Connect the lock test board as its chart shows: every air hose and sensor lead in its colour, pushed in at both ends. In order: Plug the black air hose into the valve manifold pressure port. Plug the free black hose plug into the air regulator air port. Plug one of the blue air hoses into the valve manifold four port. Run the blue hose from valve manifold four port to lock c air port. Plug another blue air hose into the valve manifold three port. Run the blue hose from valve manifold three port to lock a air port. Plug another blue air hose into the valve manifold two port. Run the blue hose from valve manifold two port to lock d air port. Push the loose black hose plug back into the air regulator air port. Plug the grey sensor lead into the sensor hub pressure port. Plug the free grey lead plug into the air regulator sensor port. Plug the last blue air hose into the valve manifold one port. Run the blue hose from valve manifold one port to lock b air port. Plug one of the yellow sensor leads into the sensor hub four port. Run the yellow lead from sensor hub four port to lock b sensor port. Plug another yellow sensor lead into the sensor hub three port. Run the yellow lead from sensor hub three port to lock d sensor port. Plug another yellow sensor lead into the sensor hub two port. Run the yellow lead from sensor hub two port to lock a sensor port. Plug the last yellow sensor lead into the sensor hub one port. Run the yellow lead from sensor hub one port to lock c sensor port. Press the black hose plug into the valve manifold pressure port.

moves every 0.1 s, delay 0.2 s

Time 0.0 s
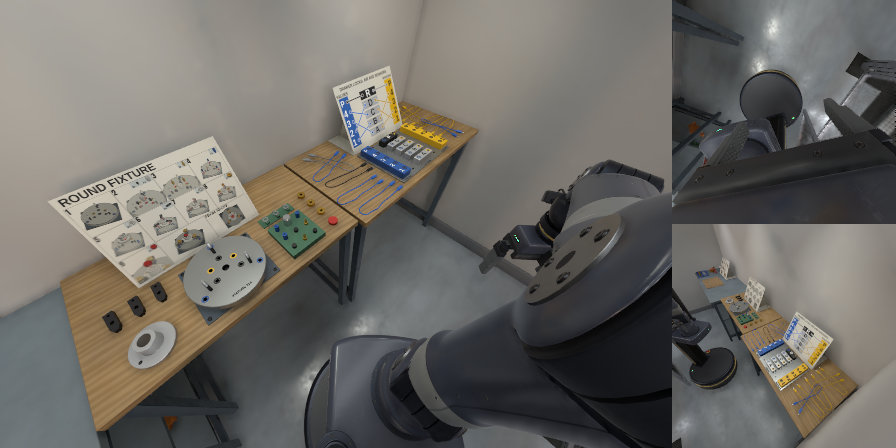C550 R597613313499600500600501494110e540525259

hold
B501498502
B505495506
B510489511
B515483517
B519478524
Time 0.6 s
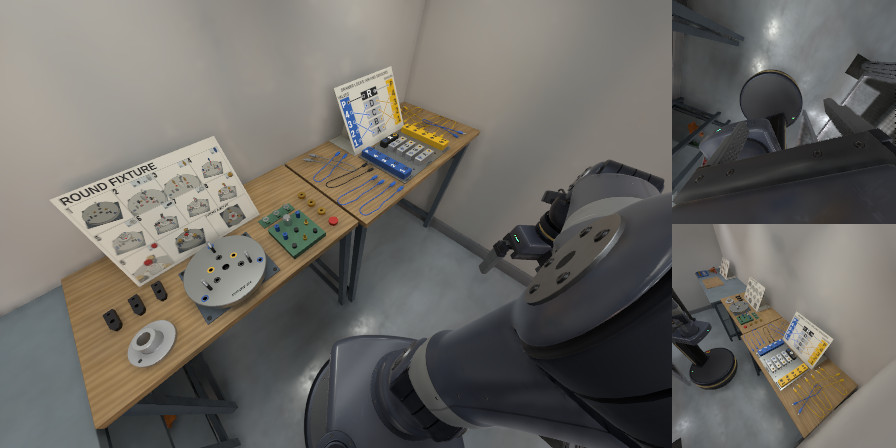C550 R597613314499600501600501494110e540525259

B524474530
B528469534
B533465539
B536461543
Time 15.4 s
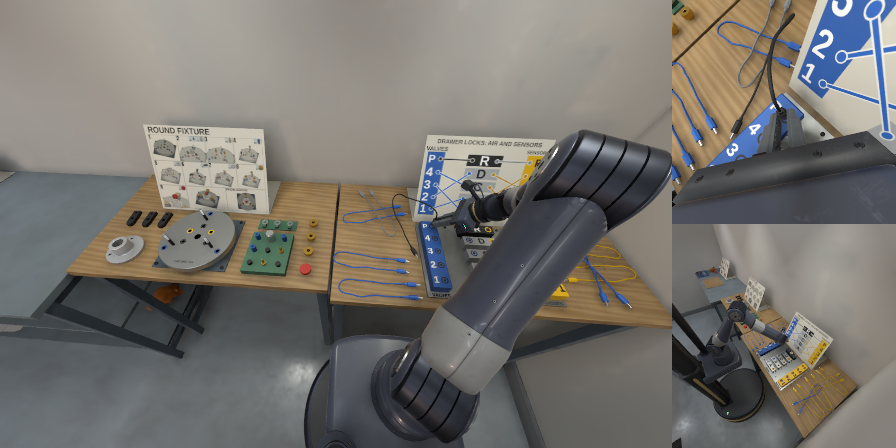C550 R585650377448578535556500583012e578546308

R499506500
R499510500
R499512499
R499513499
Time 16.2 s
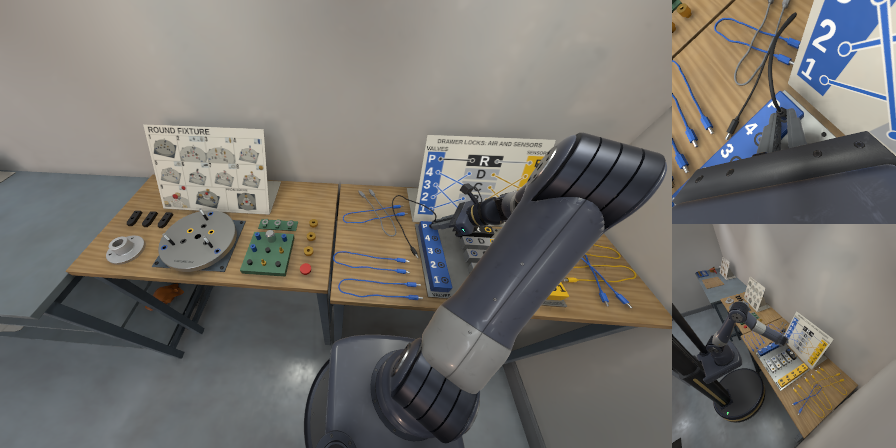C550 R585653378447577536556499583012e580547309

R499501499
hold
hold
R499501499499500500510
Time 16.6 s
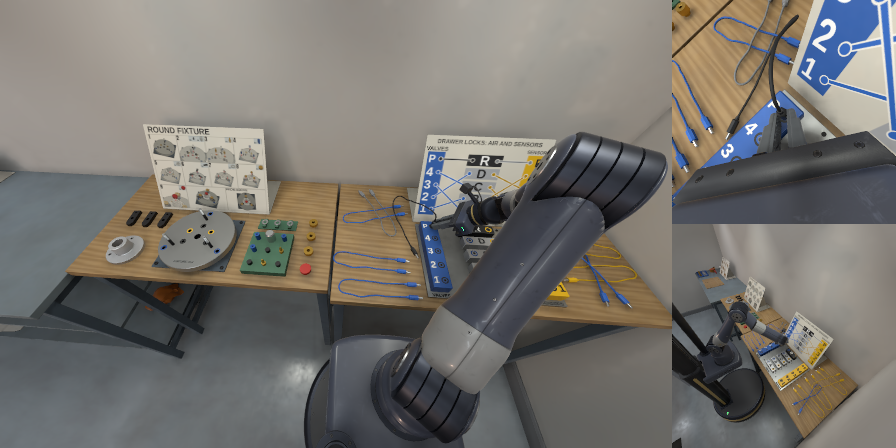C550 R585652377448578536556500583012e579547308

R499501499499500500508
hold
hold
R501496499
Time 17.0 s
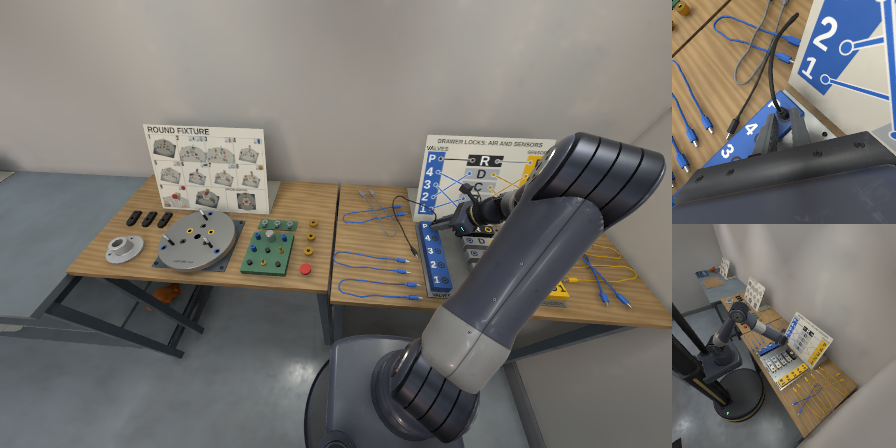C550 R584653377448578535556501583020e579547309

R502491498
R505484496500500499500
R507476494499500498500
R506474493496502495500
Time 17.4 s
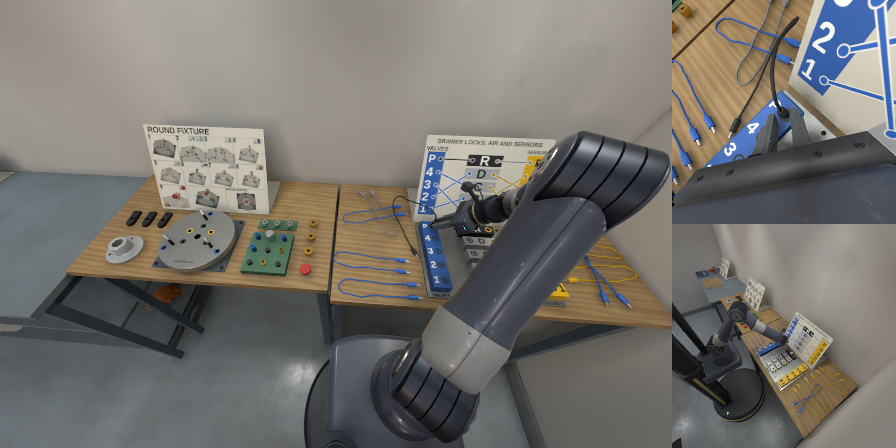C550 R586649377448578535556500583020e578545307

R502479493493505490500
R495486494489507485500
R489494496486509482500
R485498497484510481510
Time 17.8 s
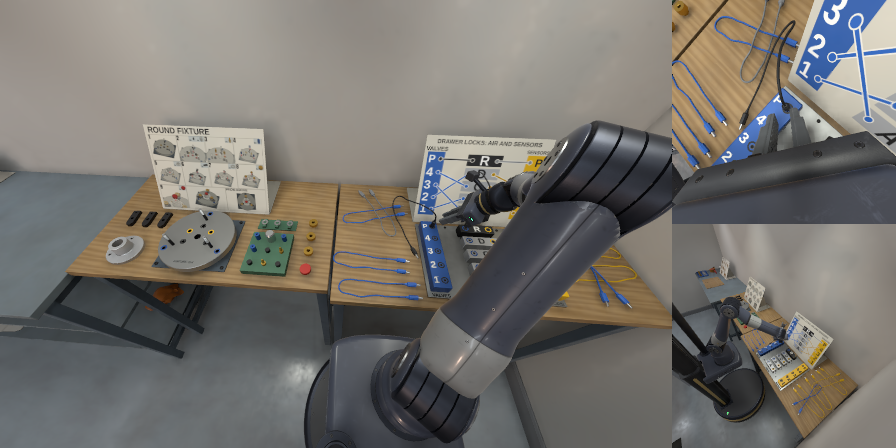C550 R586640374462588529562500579020e570538301

R483498496483510482500
R482498495482510482500
R481499495481511483500
R480499495480511483500
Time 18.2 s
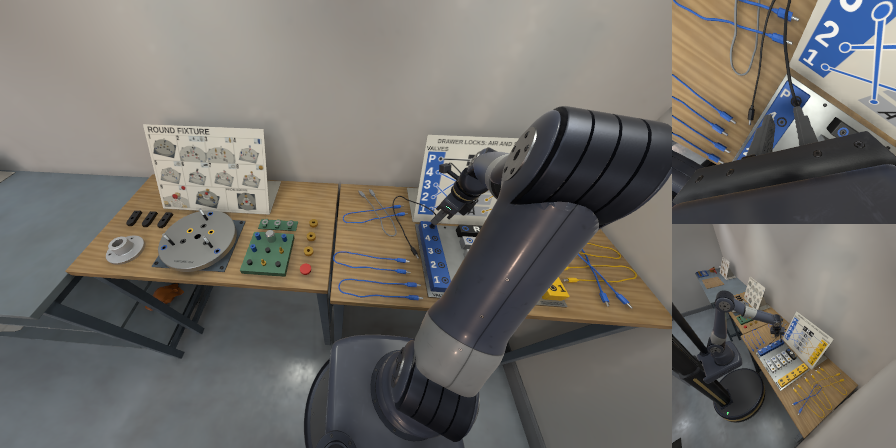C550 R579640372492599508573500569030e559535301

R479500495479511484500
R480501495479511485500
R482502495480510486500
R485503496481509489500
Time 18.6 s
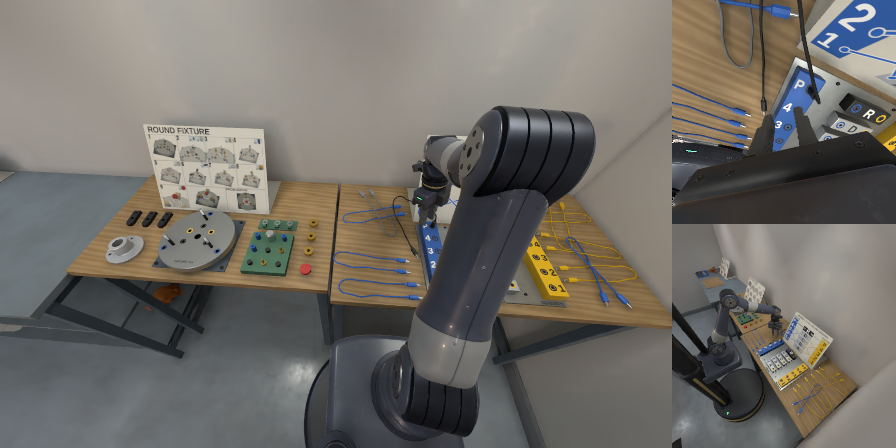C550 R570640370515596477583500556030e551540311

R487504496483508491500
R489505496484508492500
R491506496484507492500
R492507497485506493500
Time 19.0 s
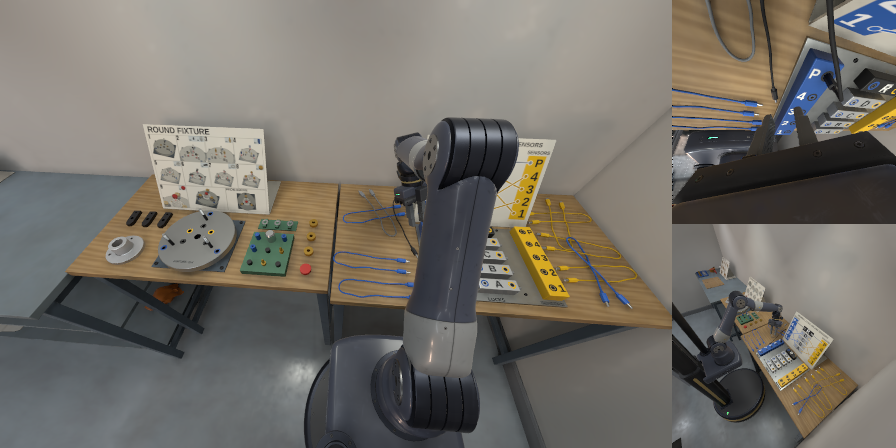C550 R564641368525583451589500545030e547550324

R494507498487506495500
R496506498490505496500
R497505498493503498500
R499502498497501499500
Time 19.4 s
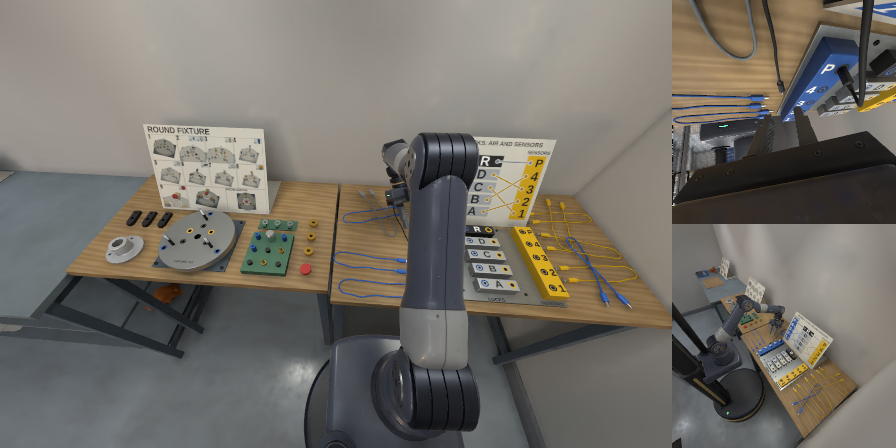C550 R561645368527569433593500537030e545560334

R500500499
R500500499500500500500
hold
hold
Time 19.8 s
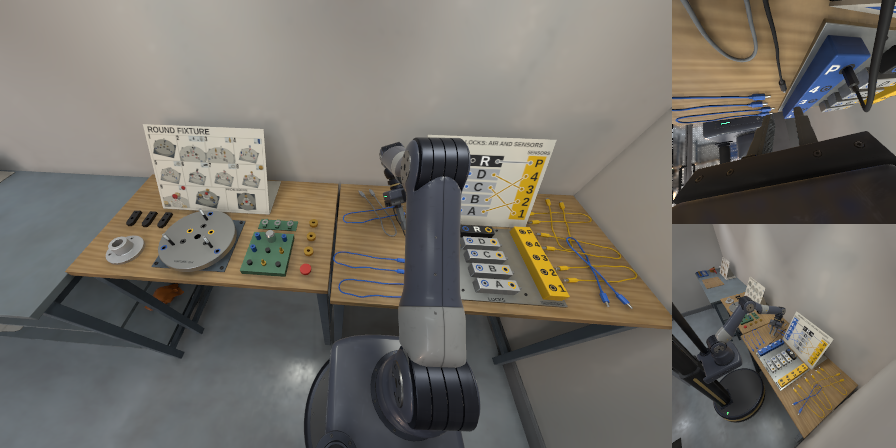C550 R561645367527567431593500536030e545562335

hold
hold
hold
R501499499
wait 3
R502504495500501500494
R504510490500502500500
R507517485500503500500
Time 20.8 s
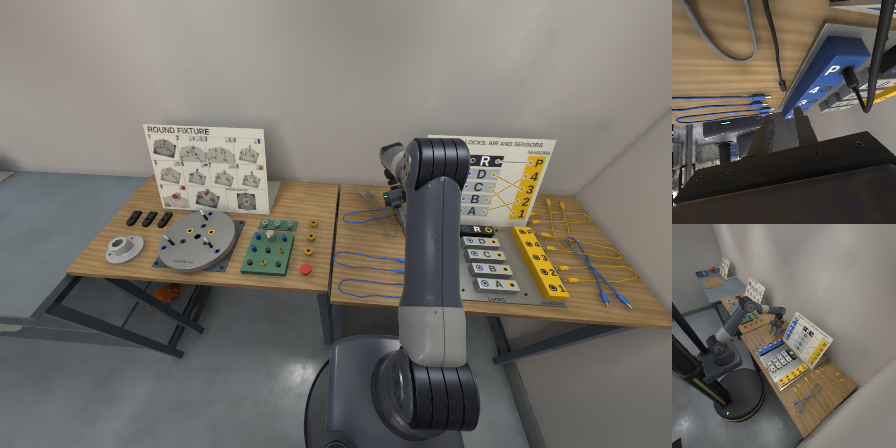C550 R561646367527567431593500536030e545562335

R508521481500503500500
R509523480500503500500
R507522483500503500500
R505519488
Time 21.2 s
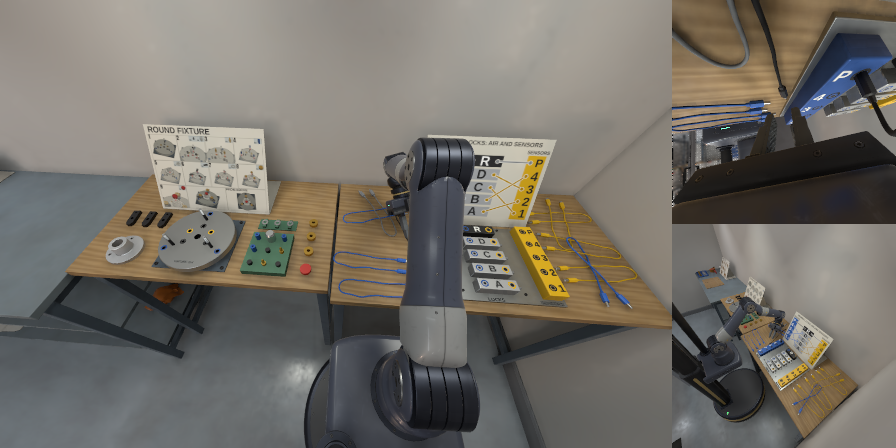C550 R564654361524567429595500532024e548562335

R503515493
R501511496
R501507497
hold
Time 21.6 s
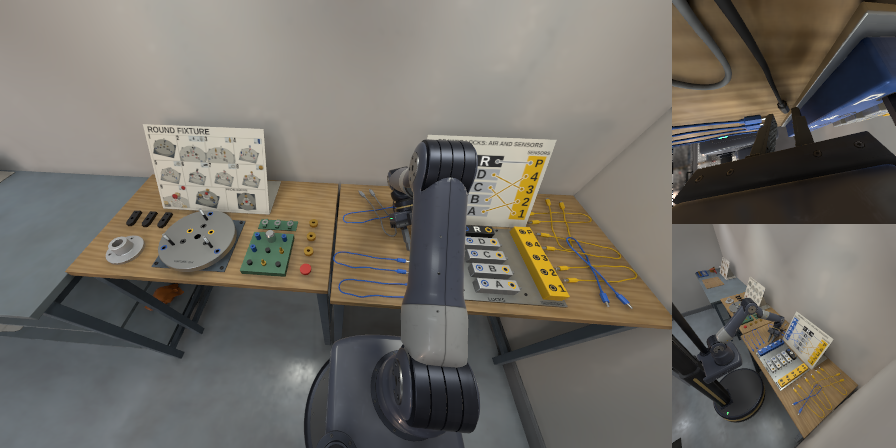C550 R566662356522566429595500530024e549565337

hold
hold
R500500499
hold
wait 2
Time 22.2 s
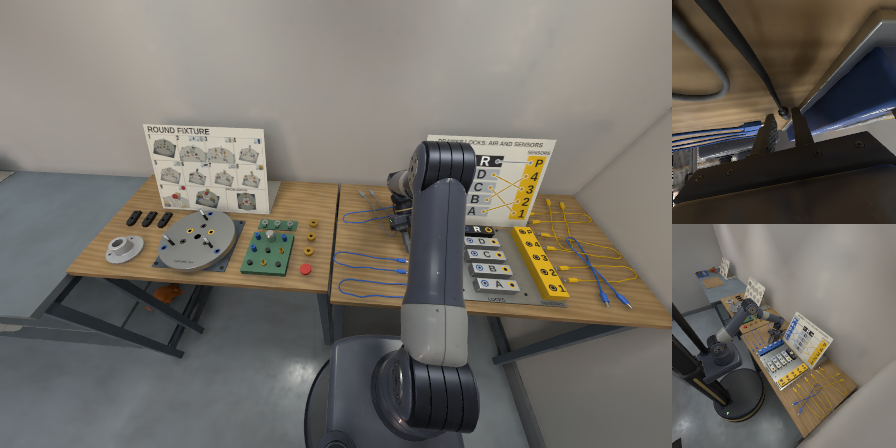C550 R566663356522566429595500530024e549565337

R501499500501500500476
R502499500
R502499499
hold
hold
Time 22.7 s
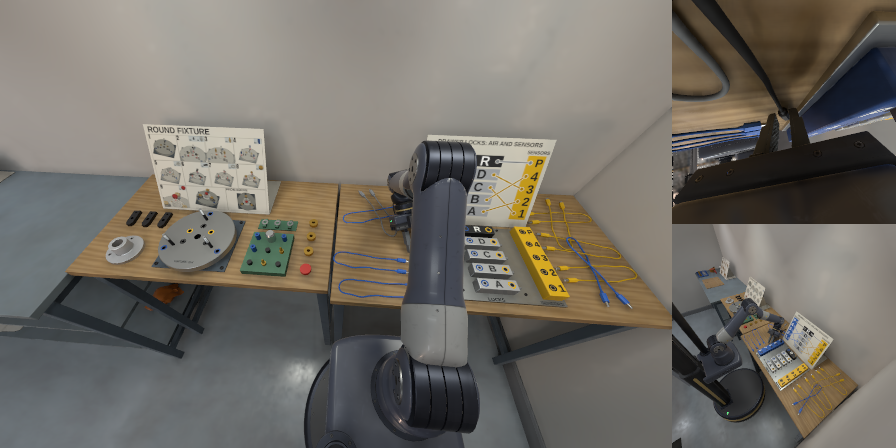C550 R566663356522567429595500530013e549565337

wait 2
R501496499
R501490499
R501482499500500502500
R502474500500500506500
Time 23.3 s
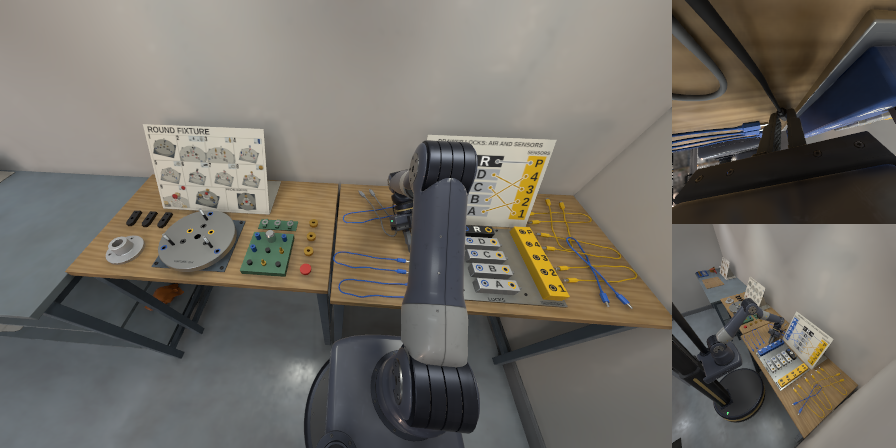C550 R567662356522567429595500530012e549564336

R505465501502500511500
R507460502503500517500
R510459504506499523500
R512462506508499526500
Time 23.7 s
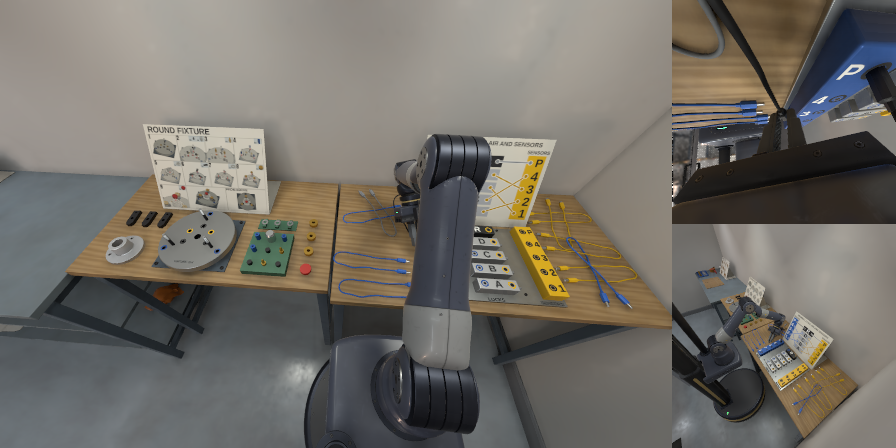C550 R568649357514571431595511530012e553555329

R515466508511498528500
R517473510514497528500
R519483511518496527500
R522490512521496525500
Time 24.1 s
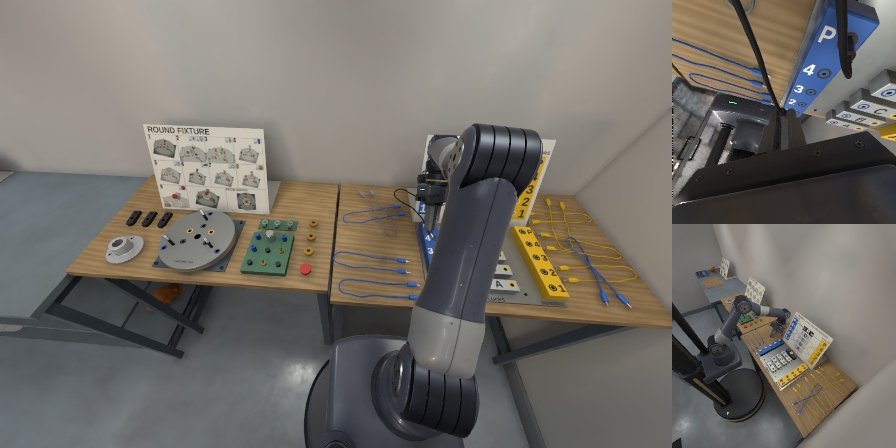C550 R573634361485580441583542537012e562550321

R525496513523496522500
R527500513525495520500
R530504513527495517500
R532506513528495513500
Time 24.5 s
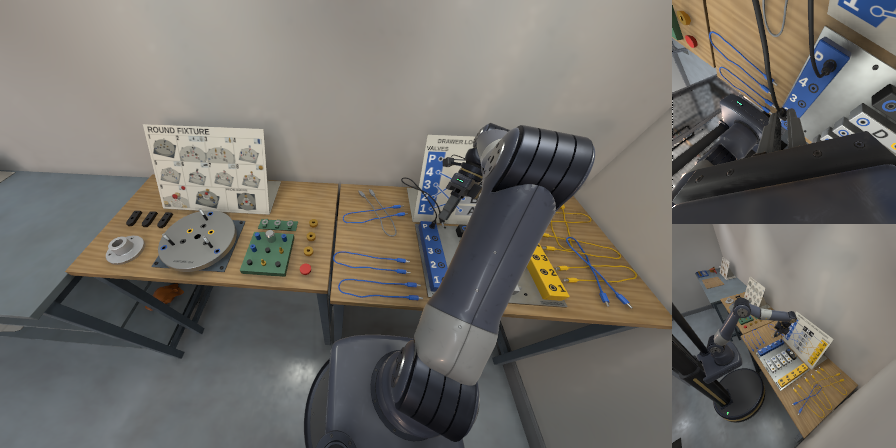C550 R585630367455584470558554561012e574550316

R534507511530495510500
R536508509531495508500
R537507507530496505500
R535506506527497502500
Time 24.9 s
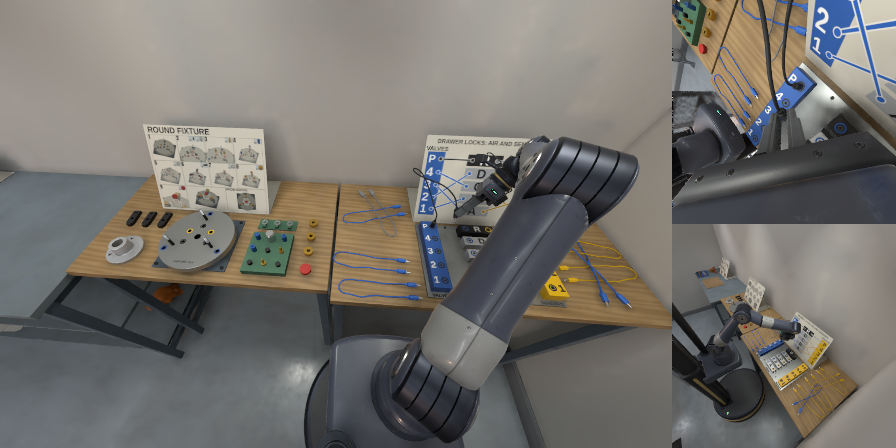C550 R598633372442582498546534582012e585552311

R527509504521497500500
R519513502515498500500
R508517501507499500500
R502519500
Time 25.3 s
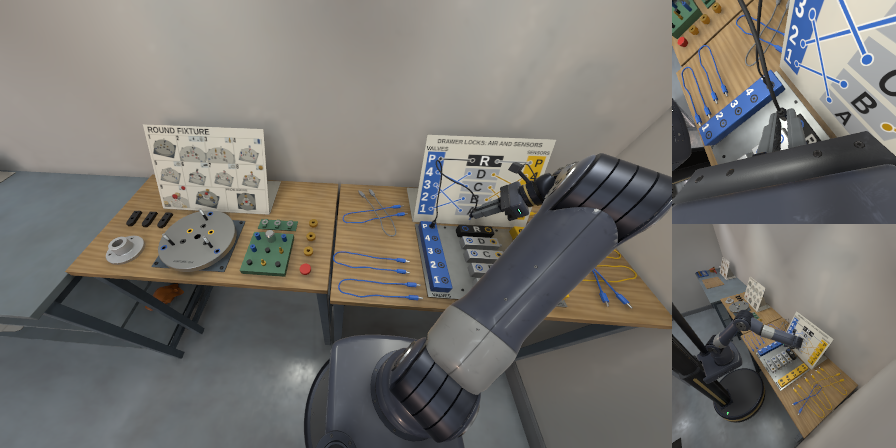C550 R611637375439575524541504591012e593556308

R499515500
R499510499
R499504499
hold
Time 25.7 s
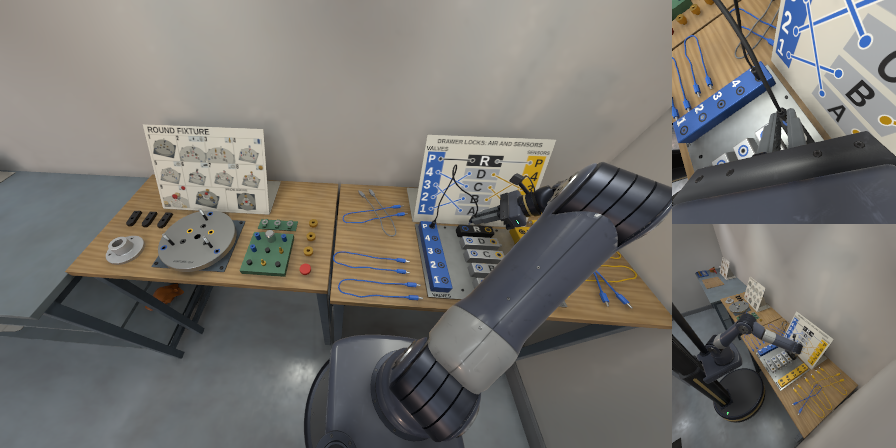C550 R613644376438574527541501591012e595559309

hold
R499499499501500500500
hold
hold
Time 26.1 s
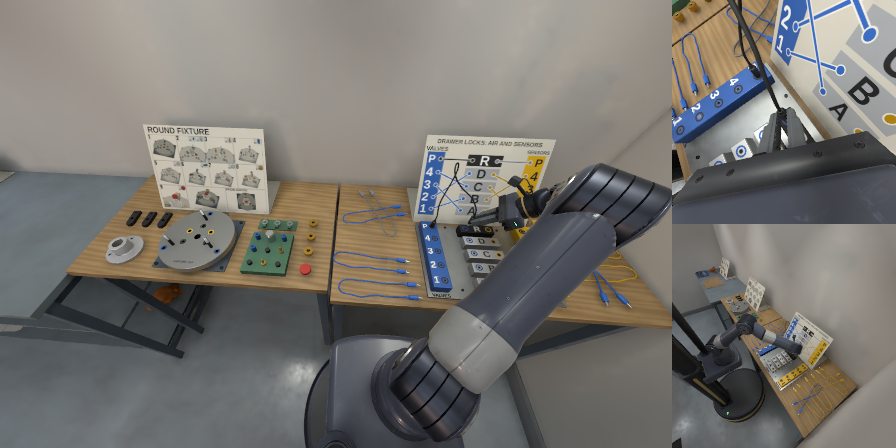C550 R613645376439574527541500591012e595559309

hold
hold
hold
R499500500
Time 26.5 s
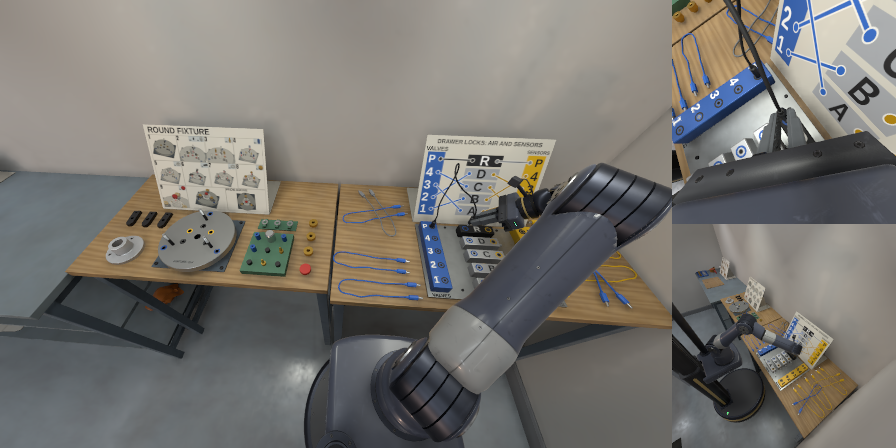C550 R613645376439574527541500591012e595559309

hold
R499499500
hold
R499499499
hold
R499501499
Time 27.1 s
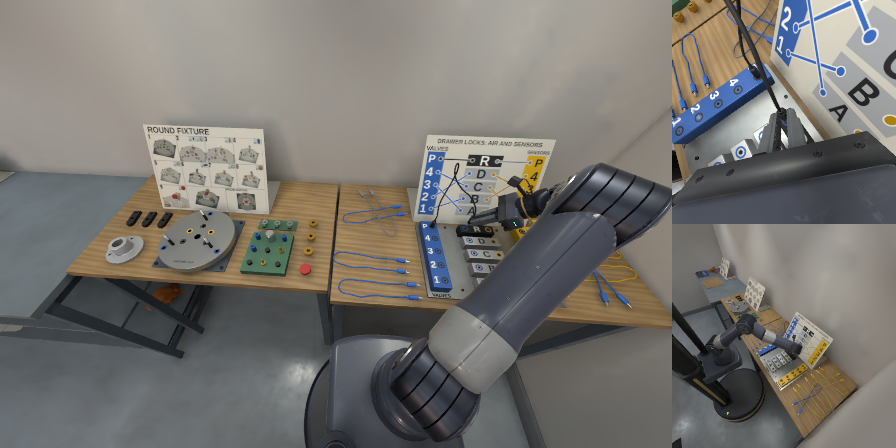C550 R612645376439574527541500591012e595559309

R500504499
R500506499500500501500
R500507499
R499507499
R499506499
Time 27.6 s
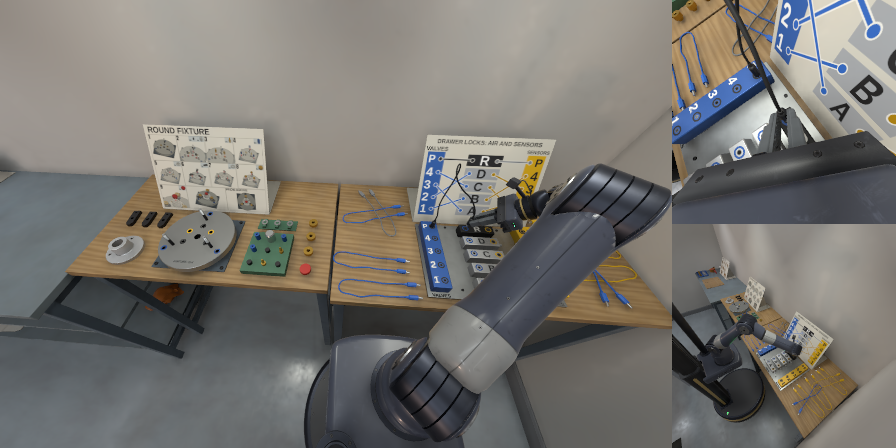C550 R613647376438573527541500591012e596560310

R499505499
R500504499
hold
hold
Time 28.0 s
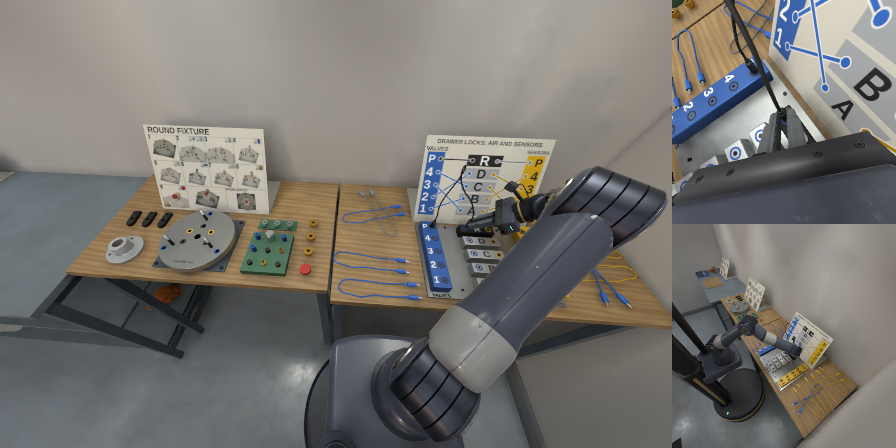C550 R612650376438573528541500591012e597561310

hold
R499505499
R499509499
R499512499
R499513499
